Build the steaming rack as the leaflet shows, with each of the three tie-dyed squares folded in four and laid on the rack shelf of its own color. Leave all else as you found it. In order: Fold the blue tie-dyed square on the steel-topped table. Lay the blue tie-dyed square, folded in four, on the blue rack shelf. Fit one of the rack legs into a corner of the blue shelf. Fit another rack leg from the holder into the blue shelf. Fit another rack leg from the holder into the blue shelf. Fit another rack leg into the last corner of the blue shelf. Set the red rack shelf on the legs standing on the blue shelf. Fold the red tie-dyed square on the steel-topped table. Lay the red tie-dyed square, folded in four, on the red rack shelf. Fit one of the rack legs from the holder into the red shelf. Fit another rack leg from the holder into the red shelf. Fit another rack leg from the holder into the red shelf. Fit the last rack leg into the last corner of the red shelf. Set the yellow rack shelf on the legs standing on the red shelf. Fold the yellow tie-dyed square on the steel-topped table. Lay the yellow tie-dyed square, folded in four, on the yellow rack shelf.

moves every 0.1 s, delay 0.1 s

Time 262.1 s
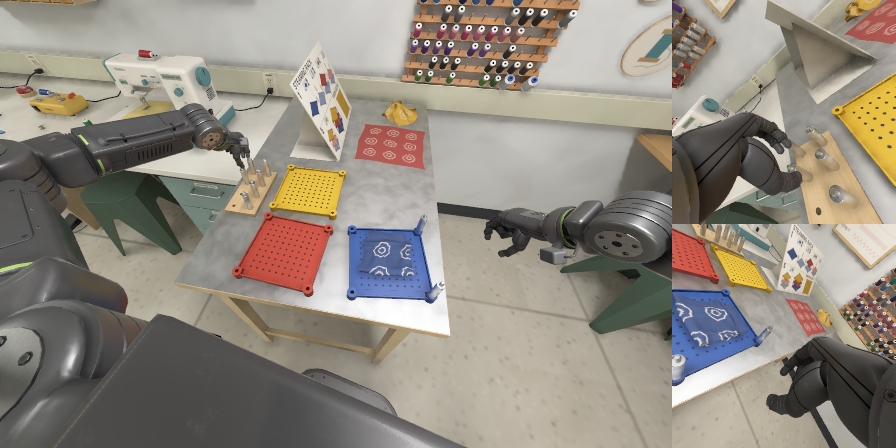C552 R582602318500600500471500596017t512518604i512560605m506536562r492534555l482533550e626544231 L429609398501600508503508400032t513483604i520439605m505438605r492466555l481466549e394550305 E520552

L486535509501495501500
L495539503
L499536500
L501528499
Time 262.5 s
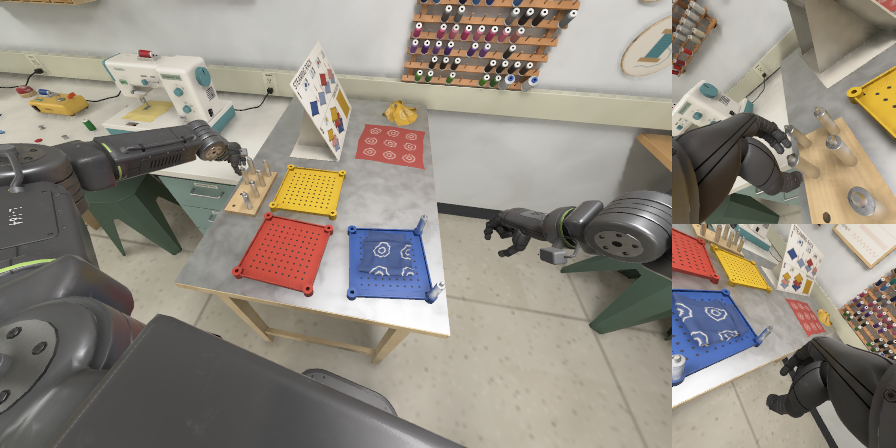C552 R582602317500600500471500596017t512518604i512560605m506536562r492534555l482533550e626544231 L424621401500600508508508401032t513483604i520439605m505438605r492466555l481466549e398553308 E520552

L501516499e506502505
L501507499
hold
hold
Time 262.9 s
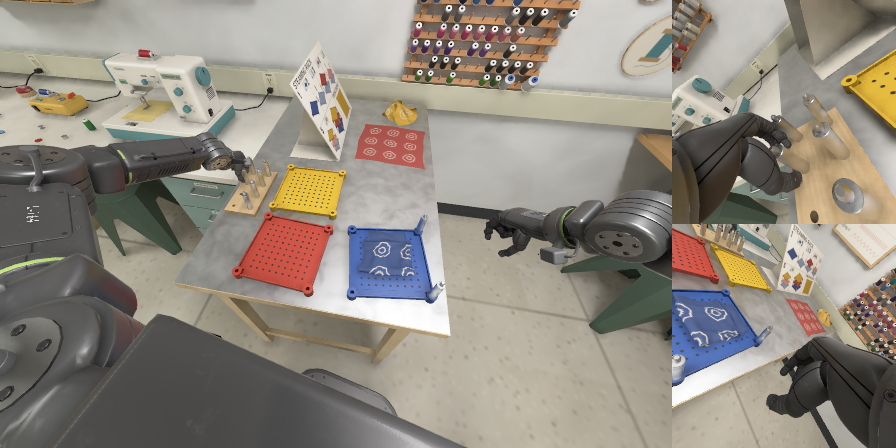C552 R582601317500600500471500596017t512518604i512560605m506536562r492534555l482533550e626544231 L424627401499600509508509401032t513483604i520439605m505438605r492466555l481466549e400555310 E520552

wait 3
L501499498
hold
L501499498
hold
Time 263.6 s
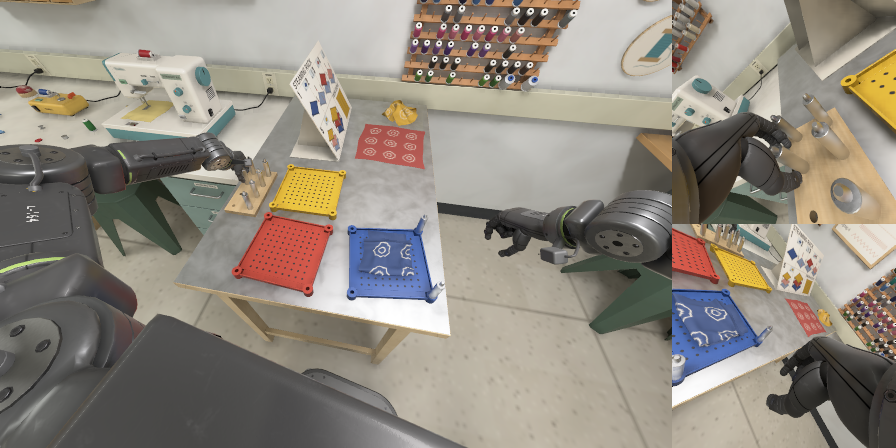C552 R582601317500600500471500596017t512518604i512560605m506536562r492534555l482533550e626544231 L424627401499600509508509401032t513483604i520439605m505438605r492466555l481466549e400555310 E520552

hold
Lt500496501i500504500m500505500l501501501
hold
Lt500496500i500505500m500505500
Lt500495500i500505500m500505500
Lt500495500i500505500m500505500
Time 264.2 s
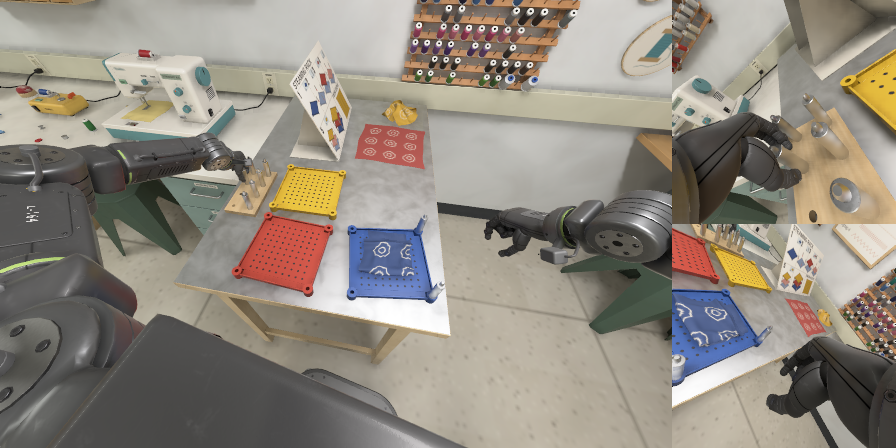C552 R582601317500600500471500596017t512518604i512560605m506536562r492534555l482533550e626544231 L424627401499600509508509401024t513480605i520443605m505443605r492466555l482467550e400555310 E520552

Li500505500m500505500
Lt500496500i500505500m500505500
Lt500495500i500505500m500505500
Lt500499500i500500499m500505500
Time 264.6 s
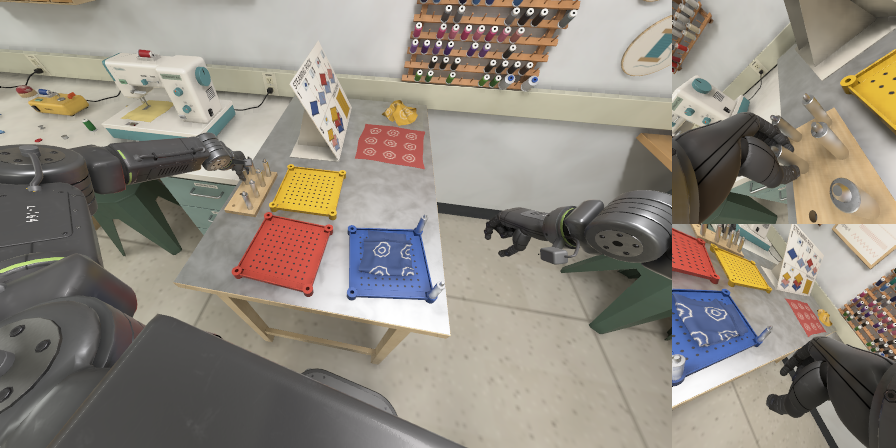C552 R582601317500600500471500596017t512518604i512560605m506536562r492534555l482533550e626544231 L424627401499600509508509401014t513475605i520448606m505449605r492466555l482467550e400555310 E520552

Lt500498499i500502499m500502499
Lt500493498i499504499m500502499r500500499l500500499
Lt501489497i499505499m500503498r500500498l500500498
Lt500491498m500503499r500500497
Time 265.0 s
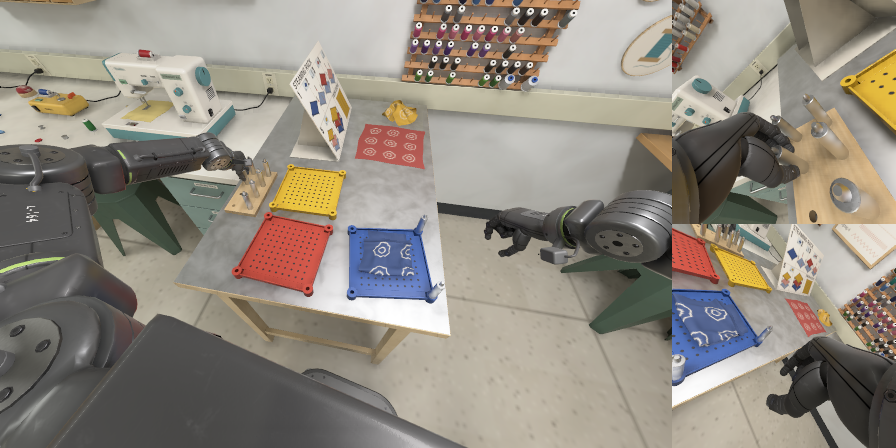C552 R582601317500600500471500596017t512518604i512560605m506536562r492534555l482533550e626544231 L424627401499600509508509401013t513475605i520449605m505451606r492466555l482467550e400555310 E520552

Ll501500498
Lr500500498l501500498
Lm500503498r500500498
hold
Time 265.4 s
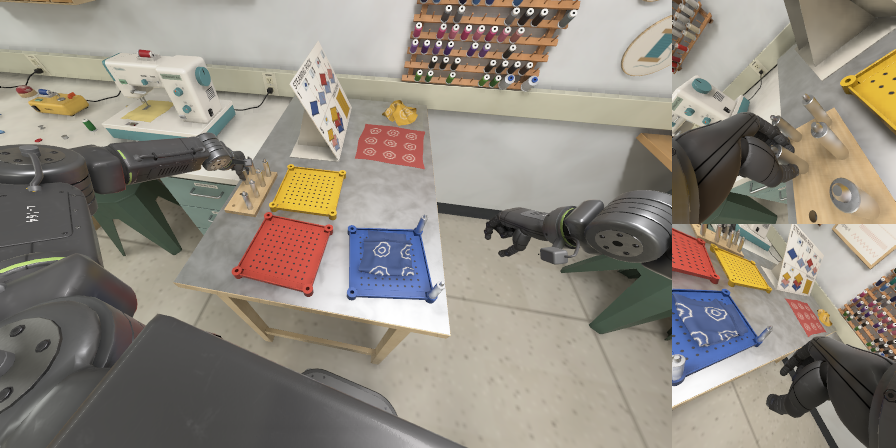C552 R582601317500600500471500596017t512518604i512560605m506536562r492534555l482533550e626544231 L424627401499600509508509401012t513474605i520450605m505451606r492467552l483467547e400555310 E520552

Lt501492498r500499498l500499498
hold
hold
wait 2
L500492499
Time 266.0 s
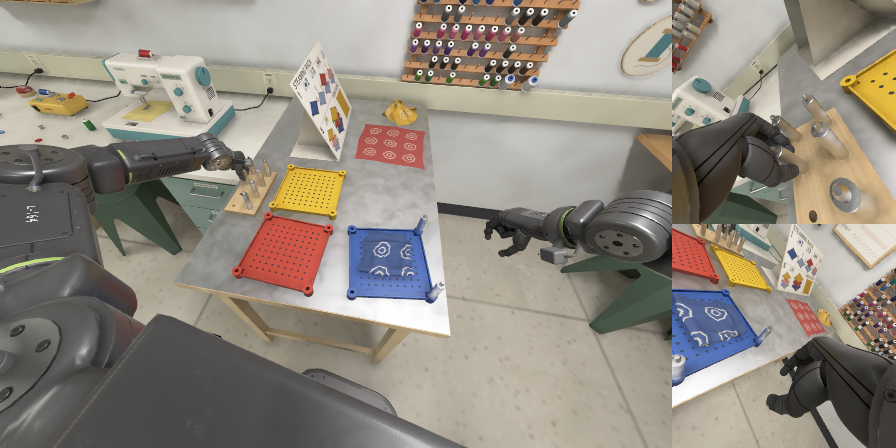C552 R582601317500600500471500596017t512518604i512560605m506536562r492534555l482533550e626544231 L424627401499600509508509401012t513474605i520450605m505451605r492466550l482466545e400555310 E520552

L500483499
L501469498
L501458497
L502452495500501500500
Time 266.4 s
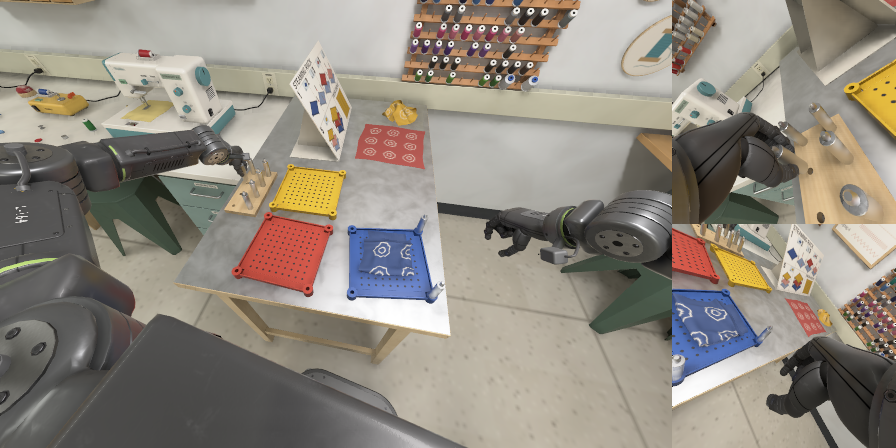C552 R582601317500600500471500596017t512518604i512560605m506536562r492534555l482533550e626544231 L425620401499600509508509401012t513474605i520450605m505451605r492466550l482466545e398553309 E520552

L506451493500503500500r500499499
L518457487499507500500t501491498
L532464482499510500500t502490497i499505498m500504498l500499499
L544474476500513500500r500499498
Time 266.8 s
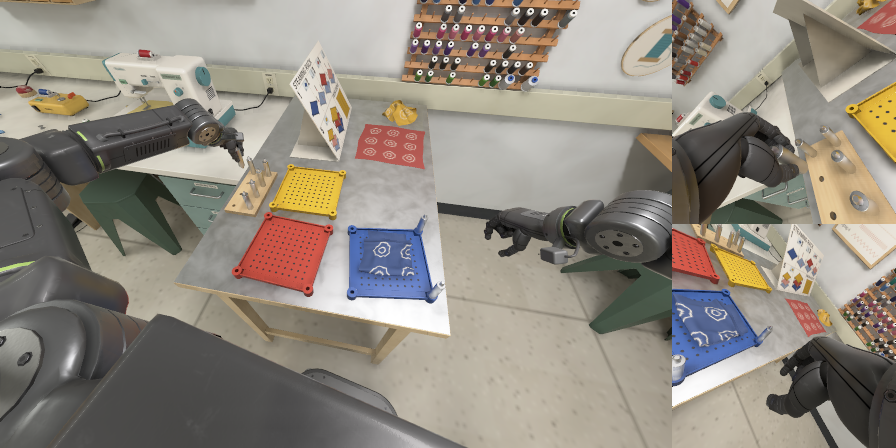C552 R582601318500600500471500596017t512518604i512560605m506536562r492534555l482533550e627544231 L428605398500600509504509400011t513474605i520449605m505451605r492465549l482466545e395550305 E520552

L552482472500514500500l500499499e500494499
L554489471500515500500t501490497l500500499e502495502
L553495470499515500500l500500499e504495504
L552499470499516499500
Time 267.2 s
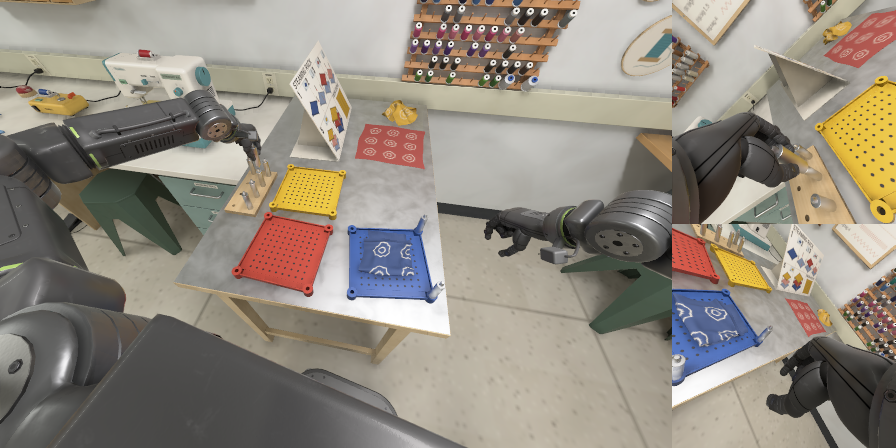C552 R582601318500600500471500596017t512518604i512560605m506536562r492534555l482533550e626544231 L445599390500600509487509401011t513474605i520449605m506451605r492464548l482465543e394547304 E520552

L552500470499516499500
L552500469500516499500
L552500469500516500500
L552500469500516500500
